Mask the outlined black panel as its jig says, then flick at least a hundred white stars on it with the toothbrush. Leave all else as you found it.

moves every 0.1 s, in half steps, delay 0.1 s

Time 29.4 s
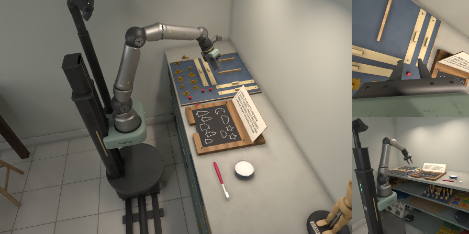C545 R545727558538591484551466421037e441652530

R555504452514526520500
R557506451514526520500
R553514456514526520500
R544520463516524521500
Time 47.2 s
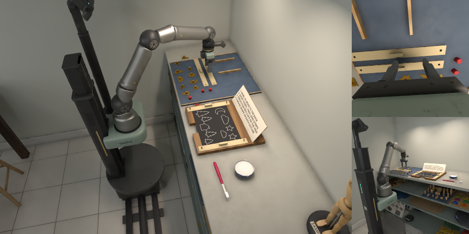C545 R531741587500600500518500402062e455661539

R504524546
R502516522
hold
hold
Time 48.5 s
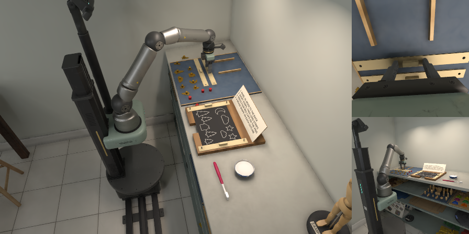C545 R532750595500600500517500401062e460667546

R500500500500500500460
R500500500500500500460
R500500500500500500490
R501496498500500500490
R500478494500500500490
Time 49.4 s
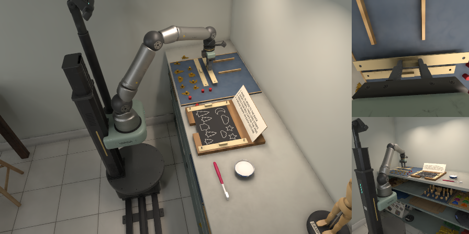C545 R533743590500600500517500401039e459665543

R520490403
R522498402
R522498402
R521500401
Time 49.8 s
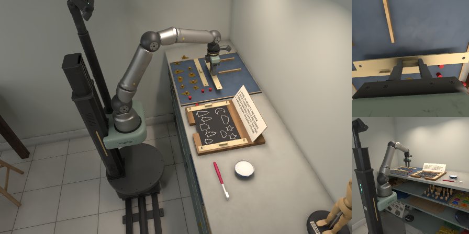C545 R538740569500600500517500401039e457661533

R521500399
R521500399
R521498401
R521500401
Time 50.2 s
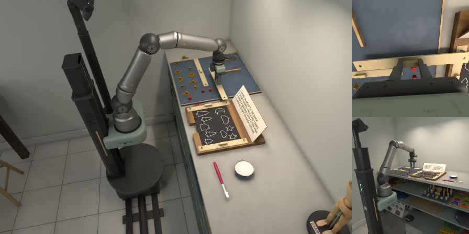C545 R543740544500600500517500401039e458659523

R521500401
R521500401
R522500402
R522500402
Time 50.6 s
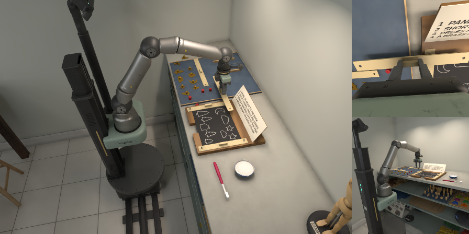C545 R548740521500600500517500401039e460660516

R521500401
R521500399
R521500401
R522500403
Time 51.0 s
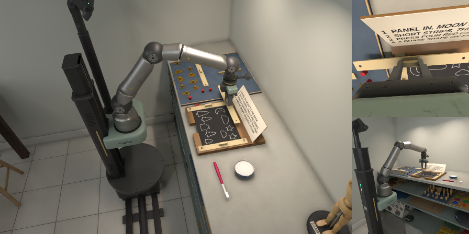C545 R552740499500600500517500401039e465664508

R520500409
R515502427
R511500449
R506502474498498499500
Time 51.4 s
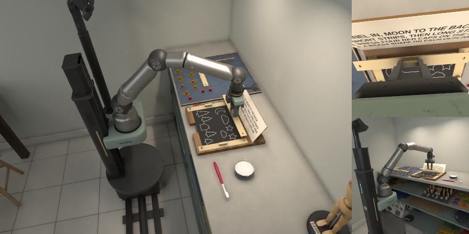C545 R556740481500600500517500401039e470668501

hold
hold
R500498500
R500500500
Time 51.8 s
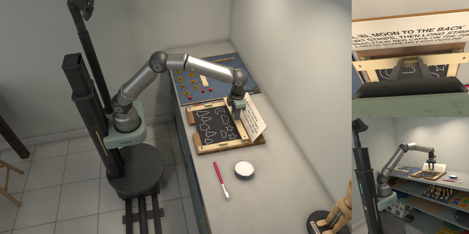C545 R557740479500600500518500402039e470668501

R500508500
R500518500502502501500
R500522500
R500520500
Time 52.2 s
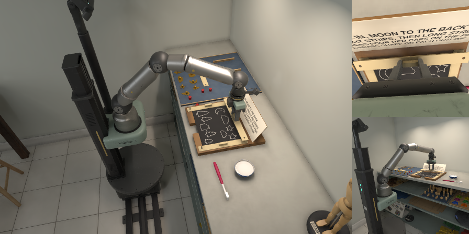C545 R557743479500600500517500401039e470669500

R500518500
R500516500
R500510500
hold
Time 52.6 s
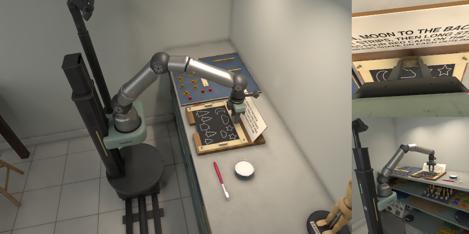C545 R557746479500600500517500401039e471670500

hold
R500500500500500500523
hold
hold
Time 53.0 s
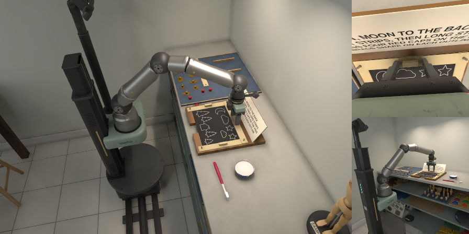C545 R557747479500600500517500401062e471670500

hold
R499498502
R498482512
R491468529
R481470555
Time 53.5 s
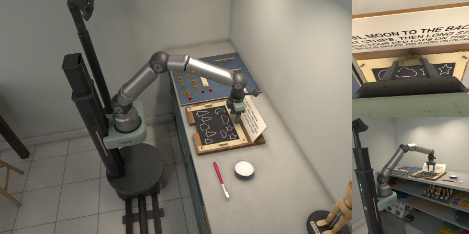C545 R556744480500600500517500401062e470669501

R474480580
R471488594
R470496596
R467498597
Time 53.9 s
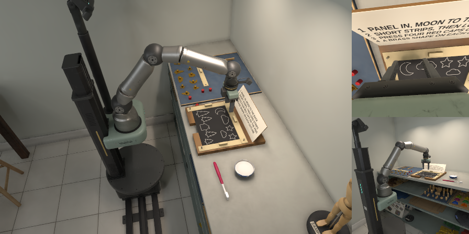C545 R550740498500600500517500401062e463663508

R467498597
R468500595
R469500597
R469500597
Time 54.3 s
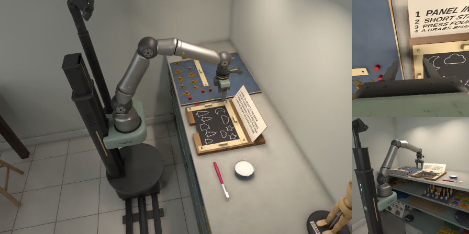C545 R543740520500600500517500401062e457658515

R469500597
R468500595
R467500597
R469498597
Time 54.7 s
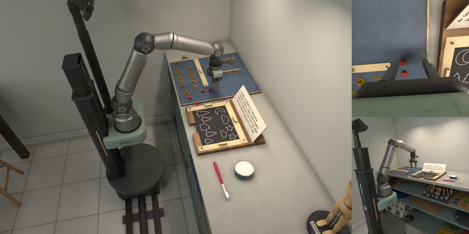C545 R536740542500600500517500401062e452656522

R469500597
R468500595
R467500597
R469500597
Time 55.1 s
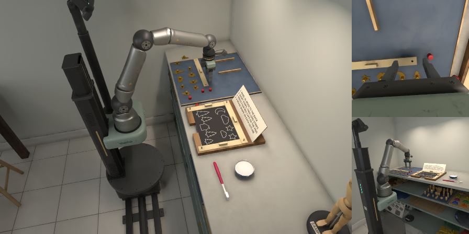C545 R528740566500600500517500401062e449655530

R469502597
R471504594
R471508587
R480518565
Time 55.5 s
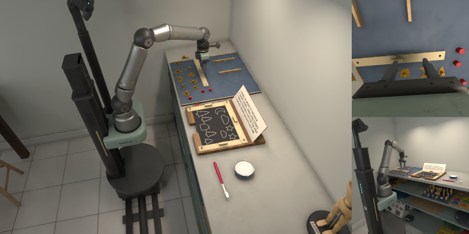C545 R522740585500600500517500401062e450657536

R487522540
R495516519
hold
R500500500
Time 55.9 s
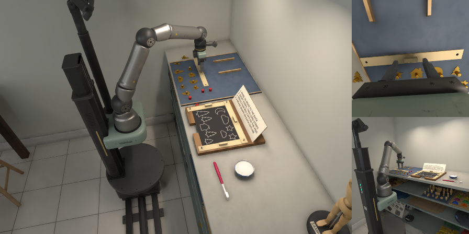C545 R520744593500600500517500401062e451659541

hold
R500502500
R500512500
R500524500
R500528500
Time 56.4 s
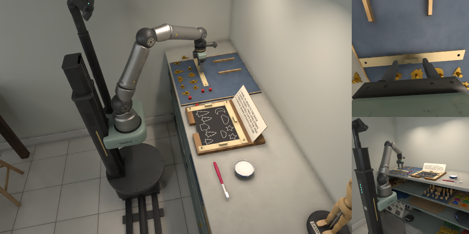C545 R520746593500600500517500401062e451659541

R498526499
R500514500
R500504500
hold
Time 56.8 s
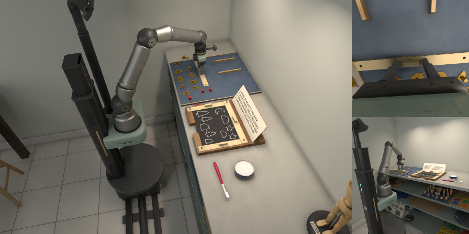C545 R520750593500600500517500401062e452660542

hold
R500500500500500500460
R500500500500500500460
R500500500500500500460
R500500500500500500461
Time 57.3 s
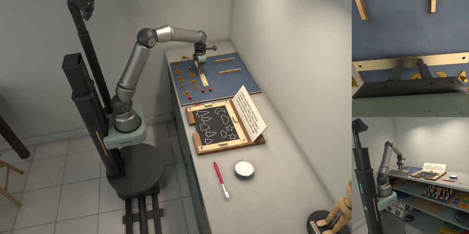C545 R520750593500600500517500401039e452660542

R500496500
R500476494
R499456480
R495452451
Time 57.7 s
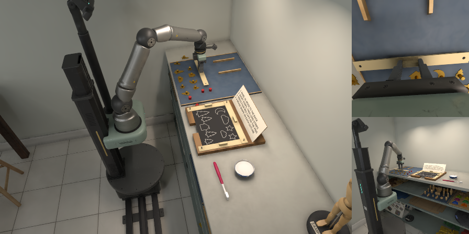C545 R520747592500600500517500401039e451660541

R491460422
R488476401
R490490398
R490498396
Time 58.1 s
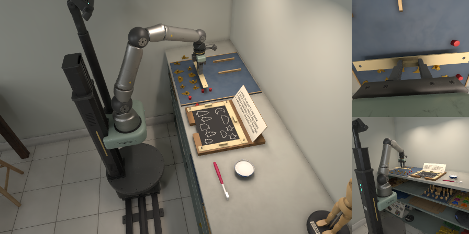C545 R518740574500600500517500401039e444653532

R489500395
R489500395500498500500
R489500395
R489500395
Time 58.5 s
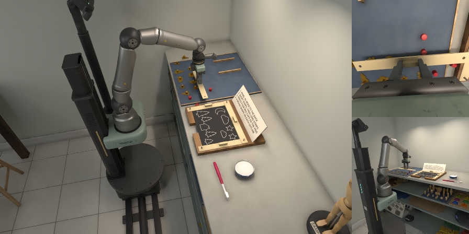C545 R515740550500600501518501402039e436649523

R490500396
R490500396
R489500395
R489498395
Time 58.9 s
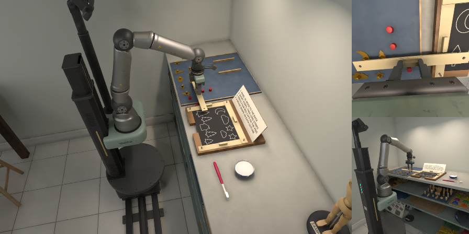C545 R512740524500600501518501402039e429646516

R490500396
R490500396
R489500395
R489500395
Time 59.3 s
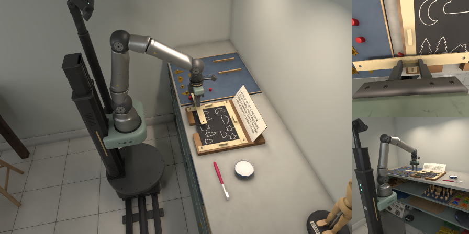C545 R510740500500600501518501402039e427646512

R489500395
R490500398
R490500402
R493502422498500499500
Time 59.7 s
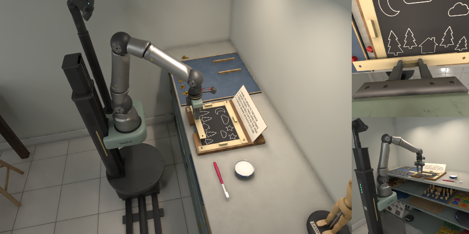C545 R508740480500600501518501402039e429646509

R495502445
R498500471
hold
hold
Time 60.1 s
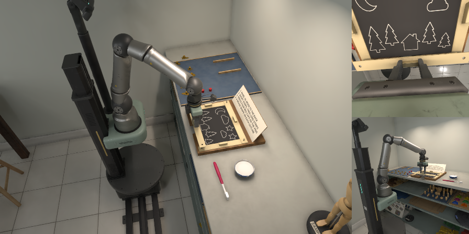C545 R507740470500600500518500402039e431647506

hold
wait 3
R499500502
hold
hold
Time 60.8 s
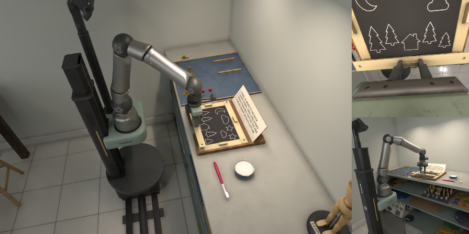C545 R507740470500600500518500402039e431647507

hold
R501510498
R501520498
R498522499
R498518499
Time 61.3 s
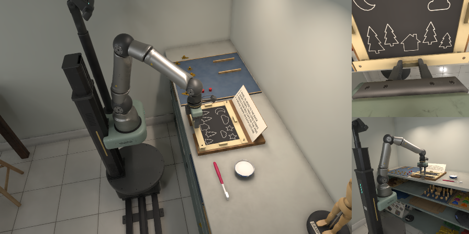C545 R507742470500600500518500402039e432647506

R500520500
R502518501
R502508501
hold
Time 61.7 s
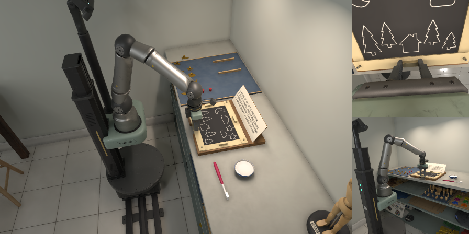C545 R506747470500600500517500402039e434648506

hold
R502502501500500500523
hold
R500500500
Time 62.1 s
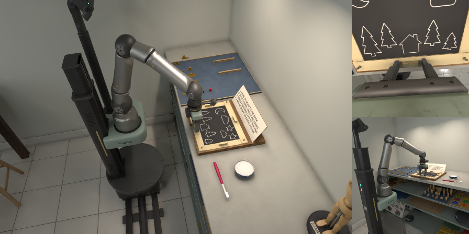C545 R507747470500600500517500401062e434648506

hold
R498490506
R498476516
R496468539
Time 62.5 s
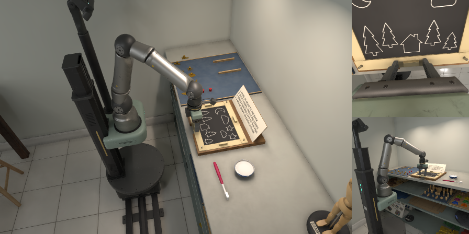C545 R506745471500600500517500401062e433648506

R493472568
R491482586
R490494595
R491498597
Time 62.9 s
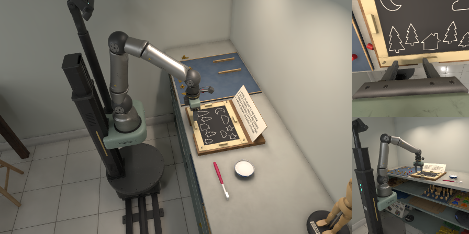C545 R505740487500600500517500401062e426646510

R491500597
R491500597
R491500597
R489504596
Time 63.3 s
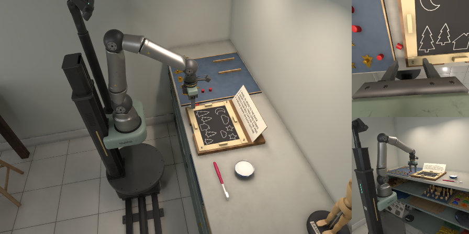C545 R503740508500600500517500401062e421645513

R490508593
R493514574
R495522552502498501500
R498520529
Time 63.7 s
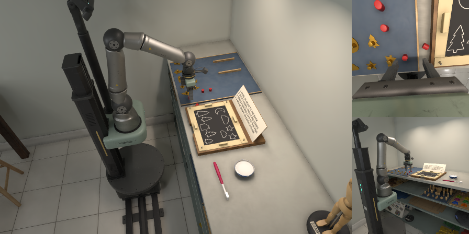C545 R501743527500600500517500402062e420645515

R498510510
hold
hold
hold
hold
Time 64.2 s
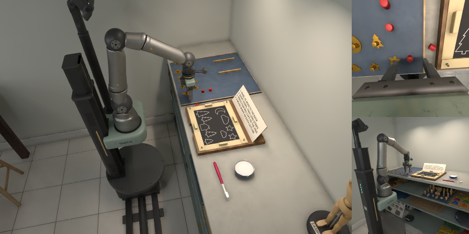C545 R501745529500600501518501402062e421645516

R502512501498500499474
R503524503
R503528503
R499524502
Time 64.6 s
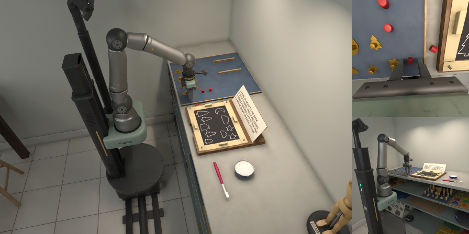C545 R501748530500600500518500402036e423645516

R500514500
R500504500
hold
hold
R500500500500500500464
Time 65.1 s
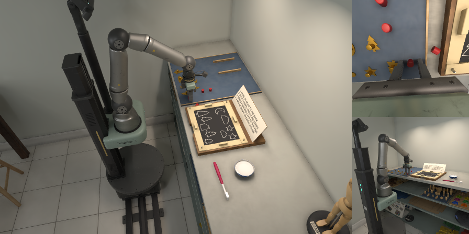C545 R501751530500600500518500402036e425646516

hold
hold
hold
R501488496
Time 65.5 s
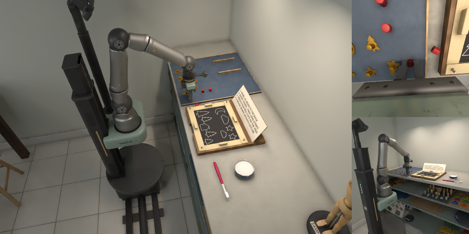C545 R501751530500600500518500402016e425646516

R505468493
R517456479
R535454453
R548464435
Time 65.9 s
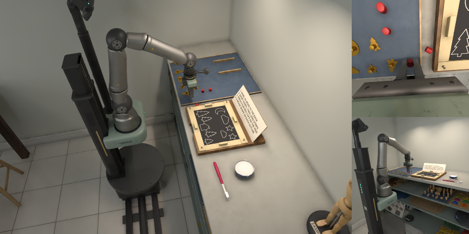C545 R504743526500600500518500402016e423645516

R554482424
R558494420
R558500420
R558502420
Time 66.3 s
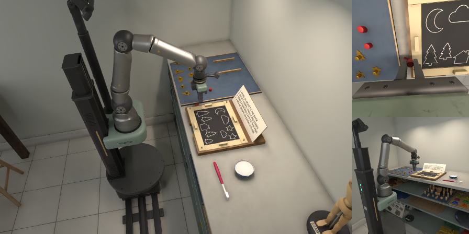C545 R518739507500600500518500402016e434648513

R558500420
R560500420
R560500420
R558502420
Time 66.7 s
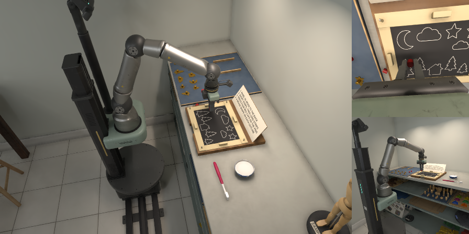C545 R530740491500600500518500402016e444651510

R558500420
R560500420
R560500420
R558502420
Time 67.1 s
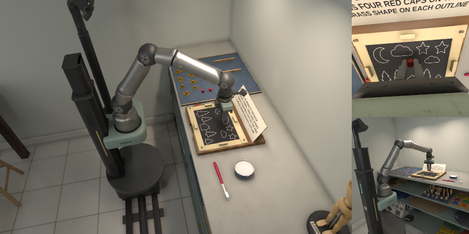C545 R545739470500600500518500402016e462662501

R558502420
R558500421
R557502423
R551502434
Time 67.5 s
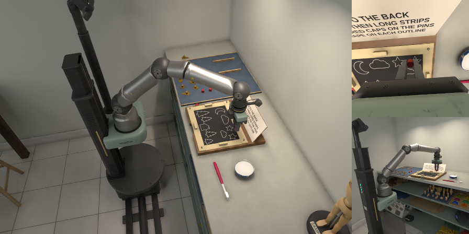C545 R556740455500600500518500402016e472672493

R538504450
R522502470
R509500486
hold
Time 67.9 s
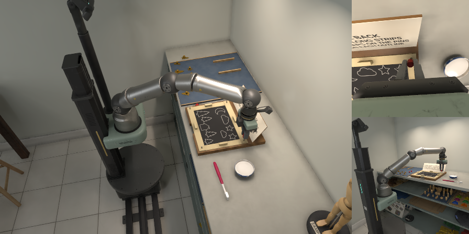C545 R563740445500600500518500402016e481687484

hold
hold
R500512500
R500524500
R500526500
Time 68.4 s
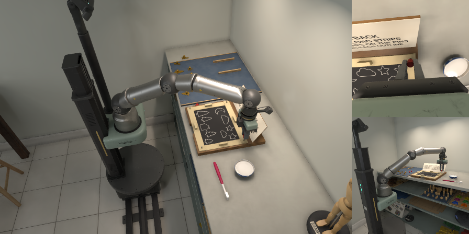C545 R563741445500600500518500402016e481687484

R500522500
R502524501
R502522501
R502530501502500501500
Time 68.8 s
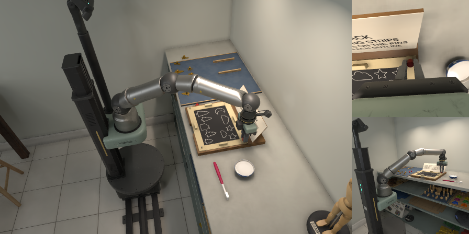C545 R563745445500600499518499402016e481687484

R502538501
R502538501
hold
R502526501
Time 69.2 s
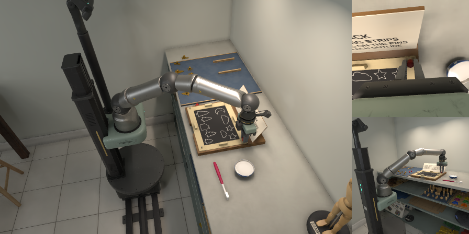C545 R563746445501600500518499402016e481686484

R502518501
R502510501
R502504501
hold
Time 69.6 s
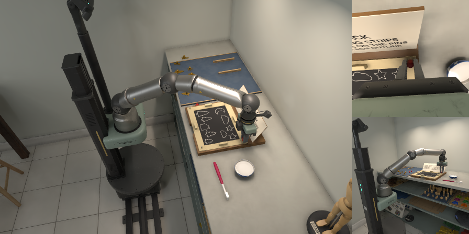C545 R563746445500600500518500402016e481687484

hold
R500500500
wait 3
R500500500500500500520
hold
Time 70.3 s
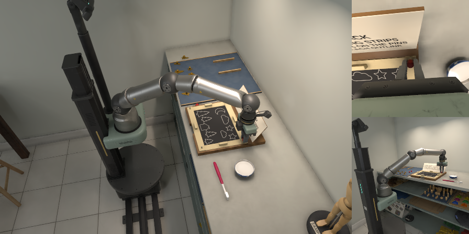C545 R563746445500600500518500402019e481687484

hold
hold
R499494504
R498476512
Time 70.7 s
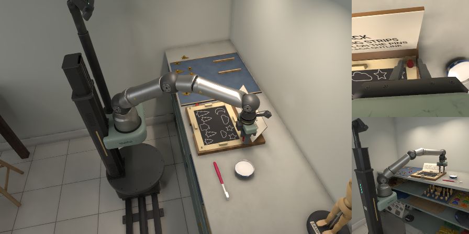C545 R563746445500600500518500402036e481687484

R493464529
R482464558
R475474583
R471486594
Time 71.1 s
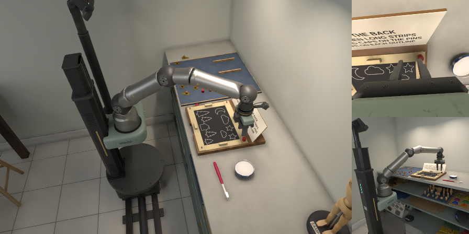C545 R559739457500600500518500402036e476676492

R470496596
R470498596
R470500596
R470500596
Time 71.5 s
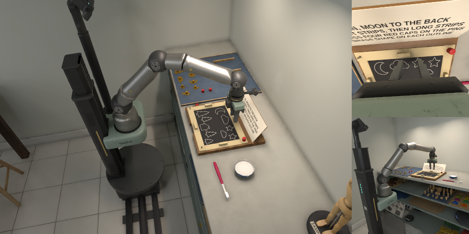C545 R553738476500600500518500402036e469667501

R469498597
R470498596
R470500596
R470500596
